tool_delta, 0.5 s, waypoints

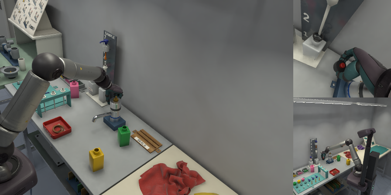R -92 775 1093, 0 100 0, 77 0 64, 36, tips 15 19 124, 24 71 126, 6 70 125, -10 40 59, -21 40 53. Base. Camera 857, 7 55 83, 99 -13 0

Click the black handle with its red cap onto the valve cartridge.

R451475372500500458485t501518497i499490498m500493498r500501498l500502498
